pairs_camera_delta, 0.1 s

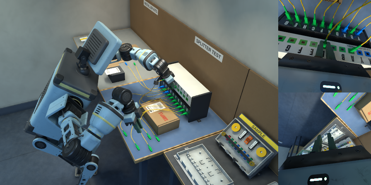R 2 175 1217, 38 78 50, 23 -60 77, 19. L 224 -41 1676, 44 58 68, -37 -57 73, 11. Base. Camera 1149, 0 -80 -61

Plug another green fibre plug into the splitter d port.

R: position x=+2 y=+0 z=+1 rotation rx=-0.1 ry=-0.1 rz=+0.1 | L: position x=+8 y=-4 z=+6 rotation rx=+0.4 ry=+0.3 rz=-1.2 grip=-11 | base forward=+0 left=+0 turn_left=+0.0
